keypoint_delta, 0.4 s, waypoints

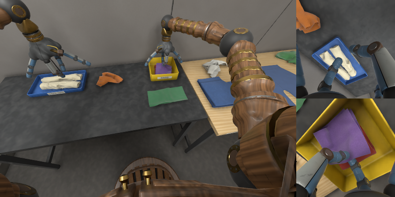R 124 576 741, 1 99 -17, -16 17 97, 0, tips 0 0 172, 140 0 161, -1 18 181, -140 0 161. L -470 425 487, 0 100 0, 34 0 -94, 31, tips 0 25 179, 144 0 159, 0 -25 179, -146 0 157. Base. Head -10 54. Camera 649, 0 81 58, 100 0 0

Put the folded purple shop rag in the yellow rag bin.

R497514525502498494502499493t500505496i500500500m502491496r500500500 L499500500499501504502501496t500500500i503500498m500499500r501500501 B500500500
